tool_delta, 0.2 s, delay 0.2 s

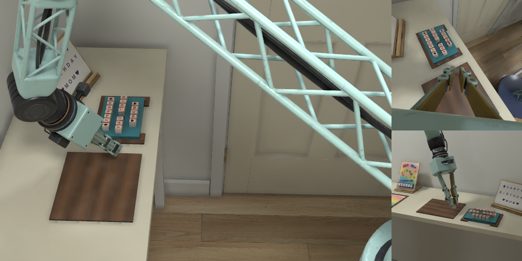R -208 968 932, 32 85 41, 80 -1 -60, 17. Base. Camera 1035, 1 70 71, 100 -1 0

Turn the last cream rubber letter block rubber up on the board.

R503462502503464494492 B500500500
